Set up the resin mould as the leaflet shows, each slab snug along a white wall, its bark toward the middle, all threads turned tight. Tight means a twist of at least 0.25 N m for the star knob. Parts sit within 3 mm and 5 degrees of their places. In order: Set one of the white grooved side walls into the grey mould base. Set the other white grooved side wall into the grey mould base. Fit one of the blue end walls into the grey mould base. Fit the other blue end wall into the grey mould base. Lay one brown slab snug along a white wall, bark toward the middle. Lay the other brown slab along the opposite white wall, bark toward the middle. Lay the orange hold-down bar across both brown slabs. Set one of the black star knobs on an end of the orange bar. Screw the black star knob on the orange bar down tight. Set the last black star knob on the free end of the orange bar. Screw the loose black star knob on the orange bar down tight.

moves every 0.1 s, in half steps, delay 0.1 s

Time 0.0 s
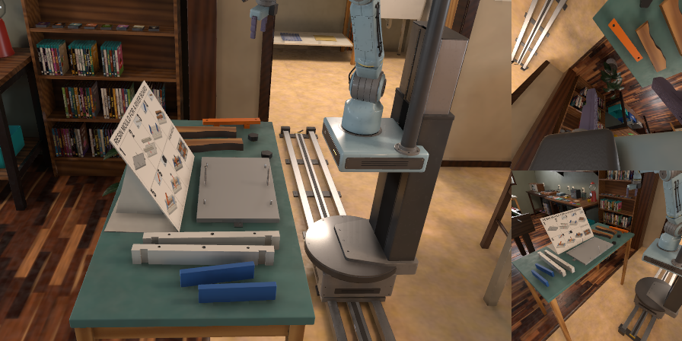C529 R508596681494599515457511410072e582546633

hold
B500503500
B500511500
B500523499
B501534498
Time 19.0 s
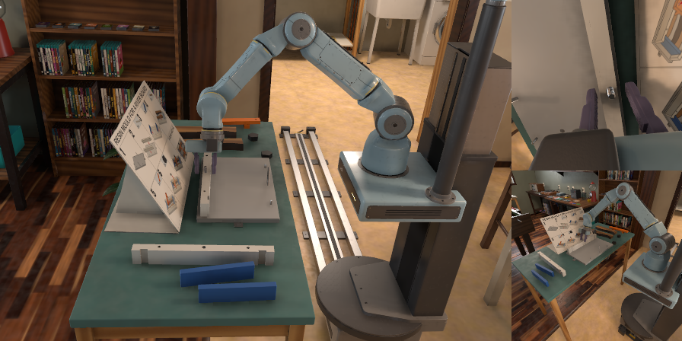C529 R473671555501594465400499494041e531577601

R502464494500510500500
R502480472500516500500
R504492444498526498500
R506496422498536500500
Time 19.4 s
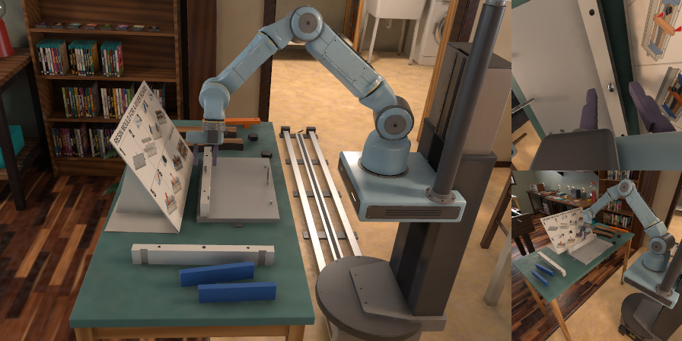C529 R474665551498593464400499503043e535572600

R506500408500544500500
R506500398500548500500
R506500394498550500500
R508502394498552500503
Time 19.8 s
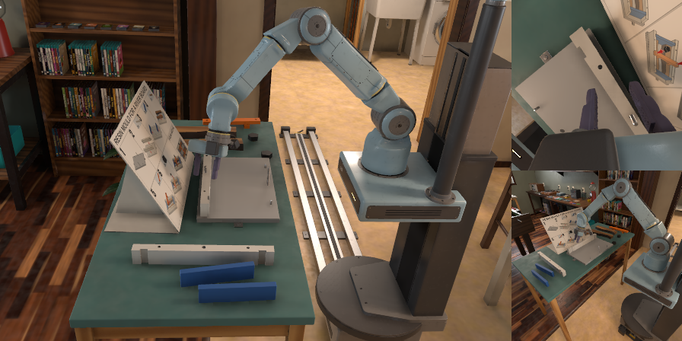C529 R475664531486593466407499536043e538569584

R506504396500552500500
R506506396500550502500
R508508398500550502500
R508510398500550500503
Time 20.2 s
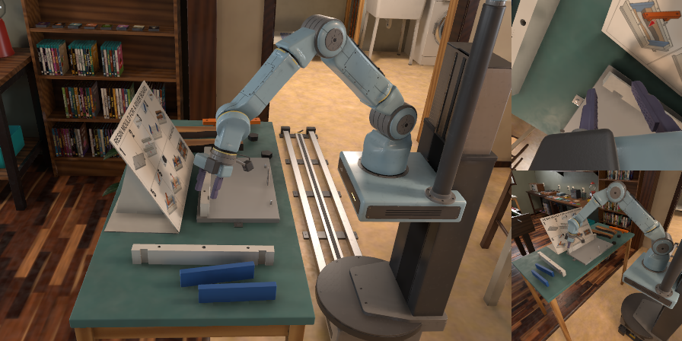C529 R477665508474592472427500568046e545570560

R508512396500552500500
R506514398500552502500
R508514398500550502500
R508514400500548502503
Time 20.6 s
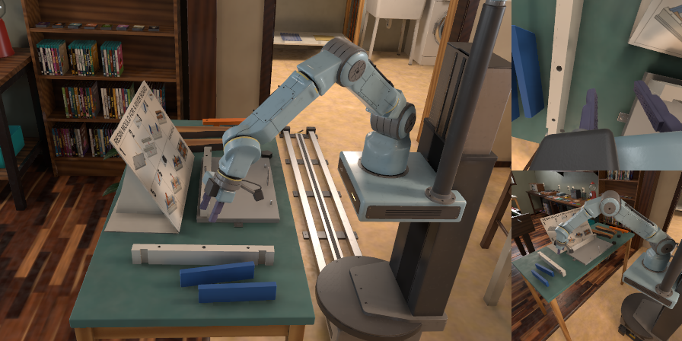C529 R478667489466592482454500589049e555578534

R508514408500546502500
R508512420498540502500
R506510440498530502500
R504508460500520502500
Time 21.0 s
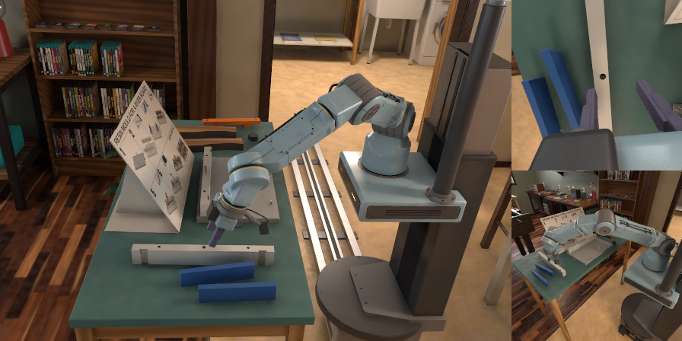C529 R480670467460592495488500599052e563595516

R502504480
R500502494500502500500
hold
hold
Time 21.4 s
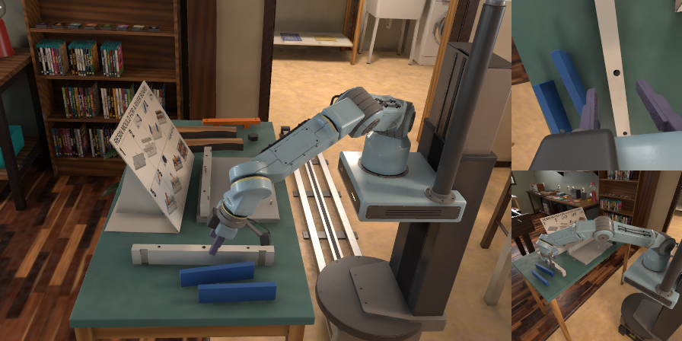C529 R481671463459591498494500600052e564602512

hold
R490504508500502500494
R480512514500502500487
R476522514500502500500
R480530508500502500496
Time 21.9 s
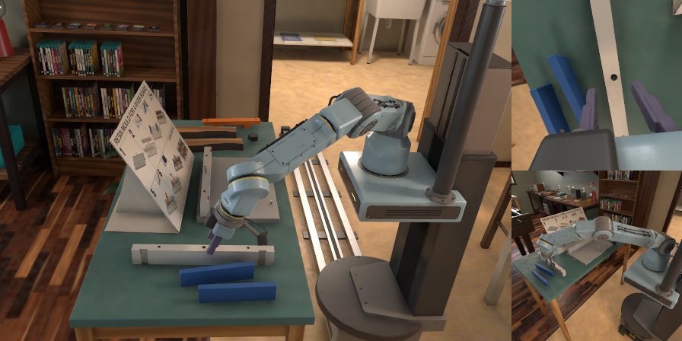C529 R479672464459591498495500600041e562603513

R484530504
R486526504500500500492
R492514506
R498504506500500500481
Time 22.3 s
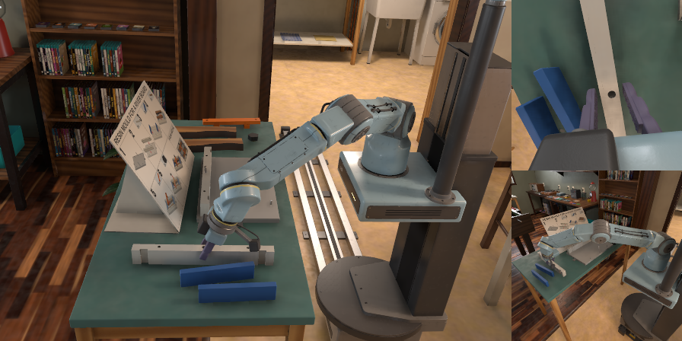C529 R475678466459591498496500600030e558608513

hold
R500500502
R500500502
hold
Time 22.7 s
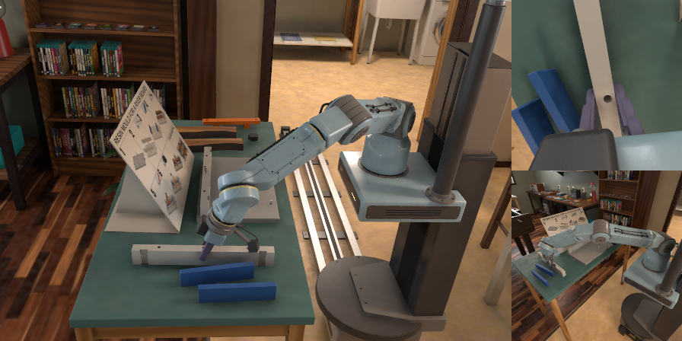C529 R475679467460591498496500600023e558607513

hold
R500478500e508492498
R504456502
R514432506500506500500
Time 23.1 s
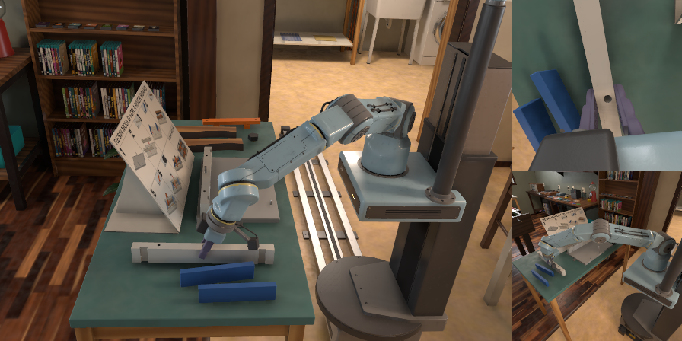C529 R474677467460591499496500600023e559607513

R528422516500514500500
R550426526500526500500
R568440538502534500500
R584452546502542500500
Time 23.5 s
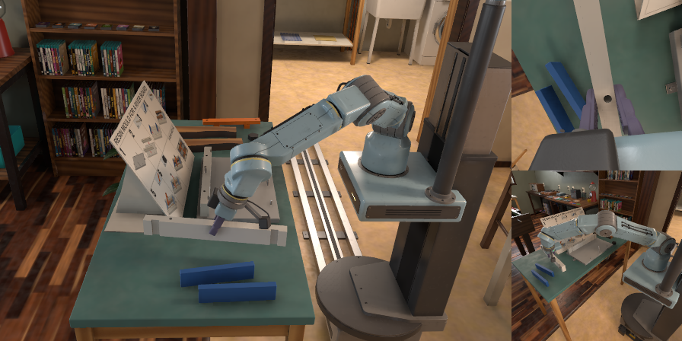C529 R483661471460591504511501599023e567595513

R594456554502548500500
R596460560502552500500
R590464568502554500500
R578472580500554500500
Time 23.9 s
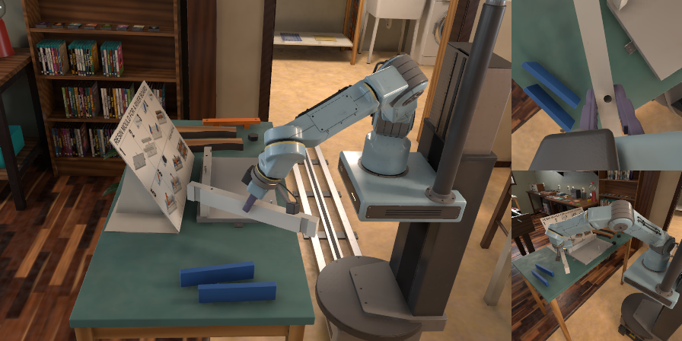C529 R502652484464591518545500589023e586582513

R566480590500554500500e560468510
R552492602502554498500
R538502608502552498500
R522508616500550500500
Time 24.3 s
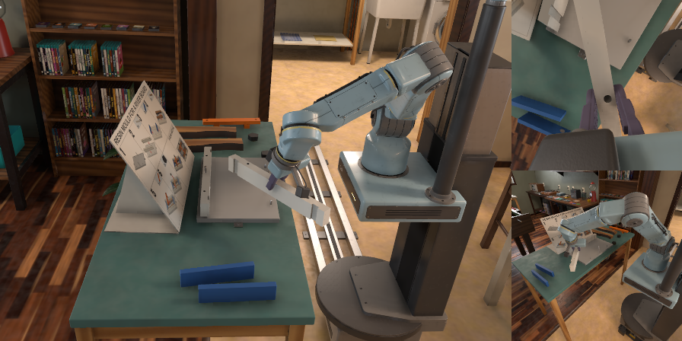C529 R514649501472592529573500568023e599574515

R512516620500548500500
R504520622502548500500
R500520620502546500500
R500520612500542498500
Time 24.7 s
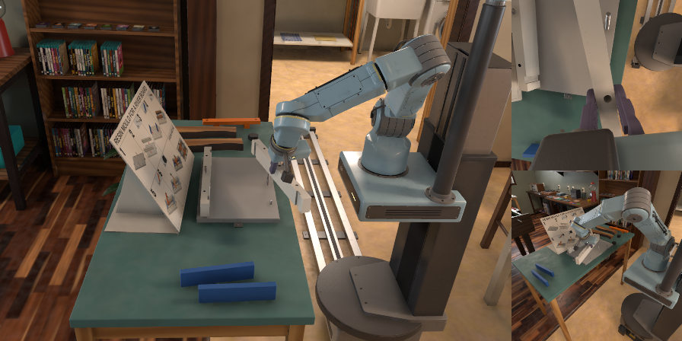C529 R517653530486592538594501533023e598571518

R500518598500536498500
R500514572500528500500
R502508548502518500500
R500502524502510500500
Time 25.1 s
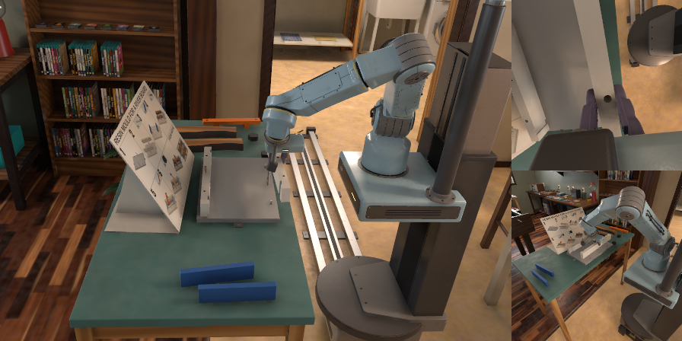C529 R517657549496592539600500509023e591571520

hold
hold
R502498500
hold
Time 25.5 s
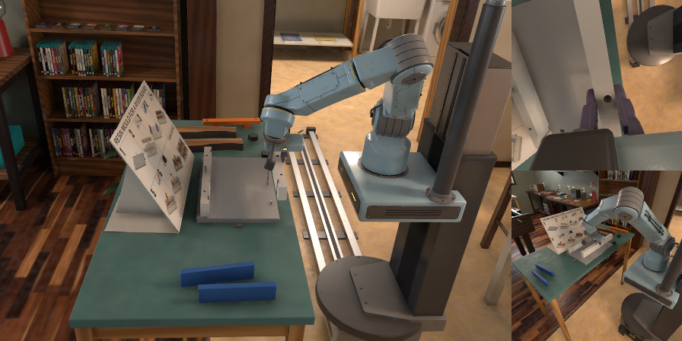C529 R517657550497592540600500506023e589571520

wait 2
R498498500
R496500504
R494500508
R494500508
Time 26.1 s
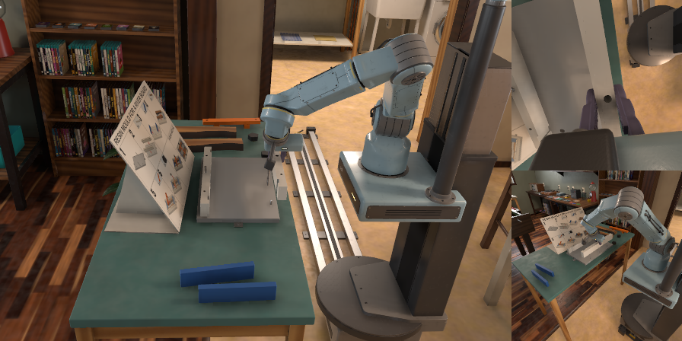C529 R517657551497592540600500507023e589571520

R492498508
R492500508
R494500510498500500500
R494500508
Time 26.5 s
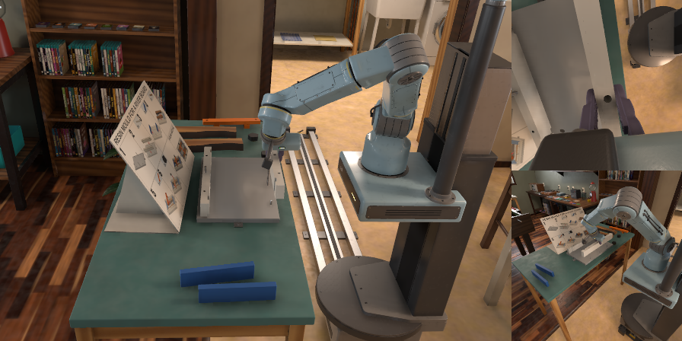C529 R515657553497592540600500507023e587571521

R494498508
R494498508
R494498508
R492500508
